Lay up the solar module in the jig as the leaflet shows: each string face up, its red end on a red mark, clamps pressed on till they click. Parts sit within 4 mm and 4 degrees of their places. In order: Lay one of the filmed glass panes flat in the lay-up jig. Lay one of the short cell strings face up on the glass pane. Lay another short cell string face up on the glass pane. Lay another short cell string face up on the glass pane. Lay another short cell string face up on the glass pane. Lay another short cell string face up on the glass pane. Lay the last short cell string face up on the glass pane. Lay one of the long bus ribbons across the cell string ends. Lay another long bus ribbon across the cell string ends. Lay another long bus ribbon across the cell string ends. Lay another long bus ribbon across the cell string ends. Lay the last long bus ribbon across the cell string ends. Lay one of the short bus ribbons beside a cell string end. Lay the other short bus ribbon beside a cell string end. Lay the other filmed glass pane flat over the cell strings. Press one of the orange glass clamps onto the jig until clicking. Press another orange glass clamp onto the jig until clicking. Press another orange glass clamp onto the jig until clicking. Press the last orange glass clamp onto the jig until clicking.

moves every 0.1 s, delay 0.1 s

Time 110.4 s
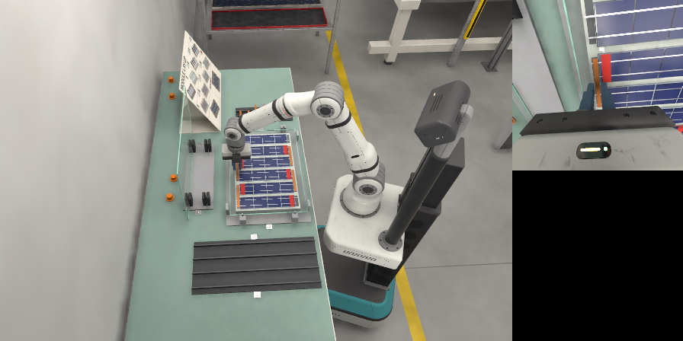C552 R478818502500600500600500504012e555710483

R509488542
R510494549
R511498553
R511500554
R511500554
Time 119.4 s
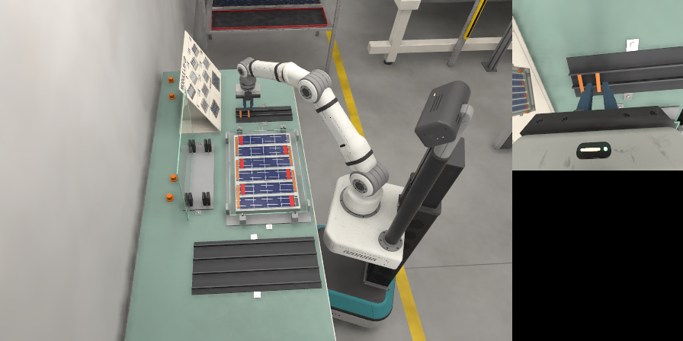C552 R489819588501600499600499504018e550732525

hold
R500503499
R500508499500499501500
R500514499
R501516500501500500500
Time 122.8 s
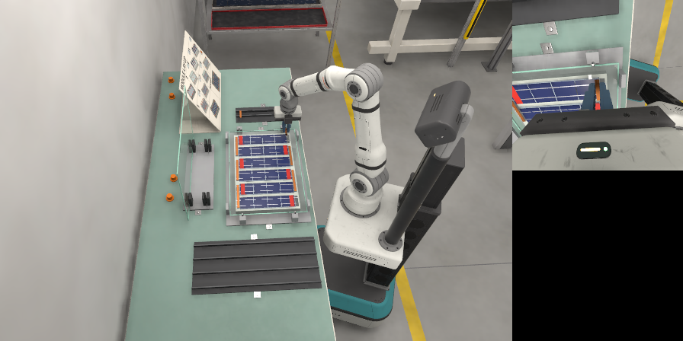C552 R533815546500600501600500505007e584701491

hold
R500500500
hold
hold
R500503500
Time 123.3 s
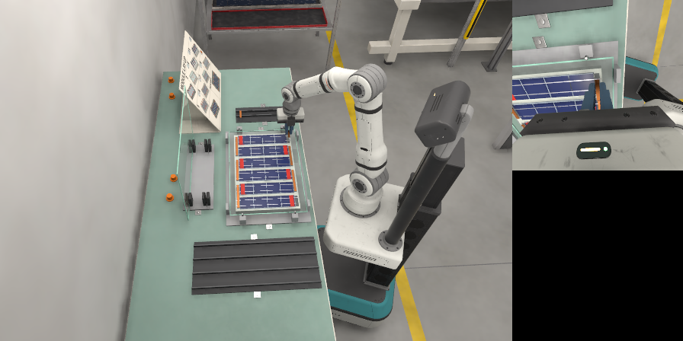C552 R534815545500600500600500505007e584701491

R500508500
R500512499
R500514499
R500511499
R500507500
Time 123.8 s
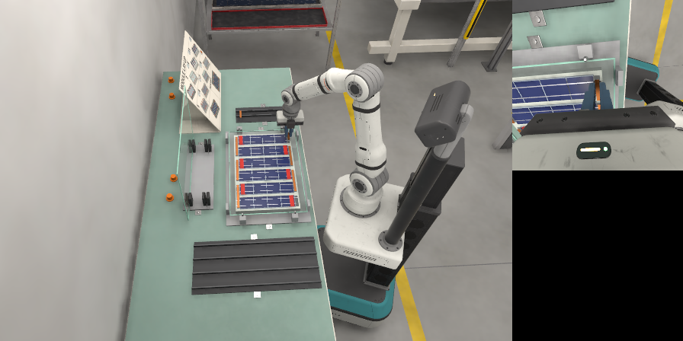C552 R534820545500600500600500505007e581702493

hold
R500500500500500500505
hold
hold
R500500500
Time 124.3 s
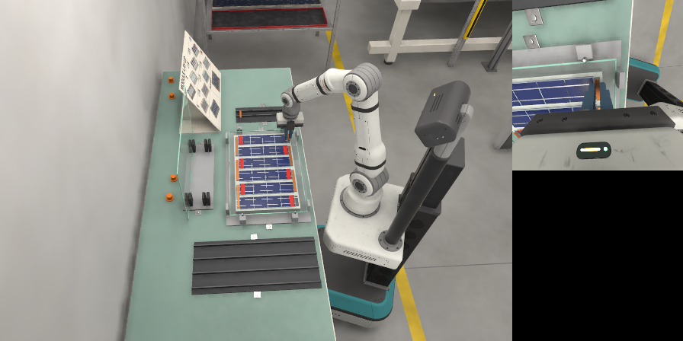C552 R534821545500600500600500505012e581702494

hold
hold
R500492500
R500484500
R500480500
R500482500
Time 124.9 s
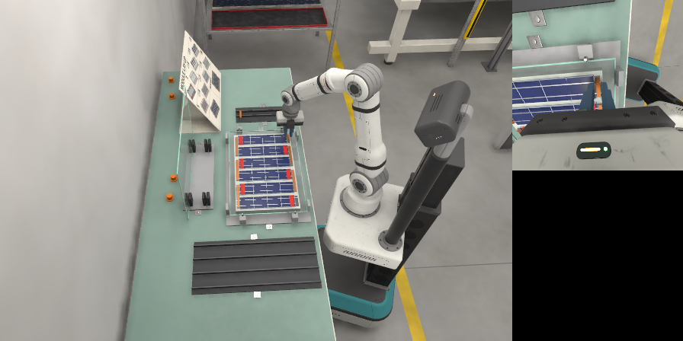C552 R534817545500600500600500505012e583701491

R500489500
hold
hold
hold
R500499500e502503498
Re504507496
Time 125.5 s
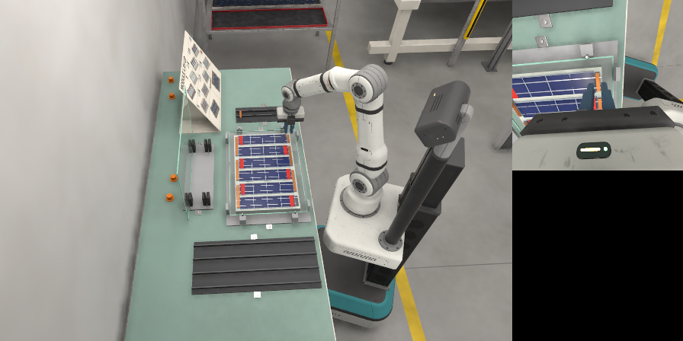C552 R534813545500600500600500505012e585701490

Re505509495
R500500500e504509496
Re503508497
R500500500
hold
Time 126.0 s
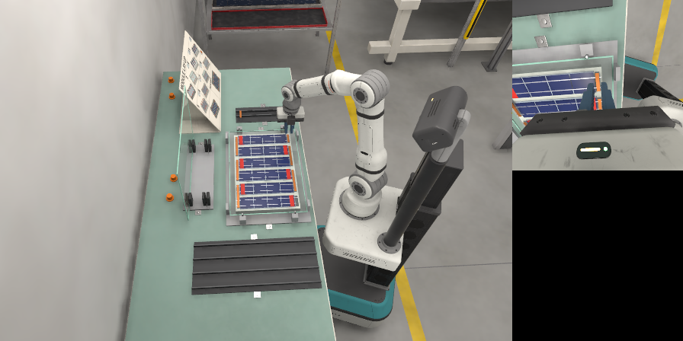C552 R534814545500600500600500505012e587705488

hold
hold
hold
R498497502
R494494505500500500506
R484494512
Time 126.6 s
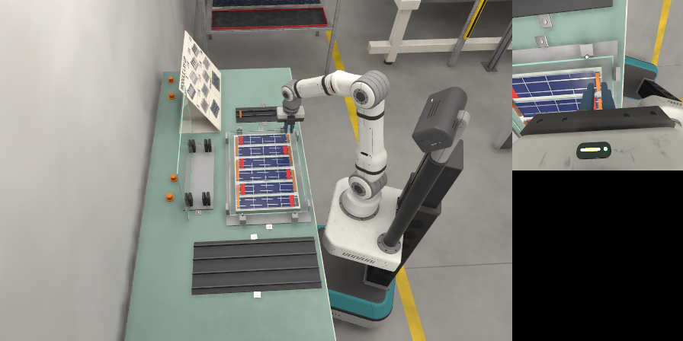C552 R533813545500600500600500505012e586705488

R474496520
R465500528
R460503532
R458504533
R457504533
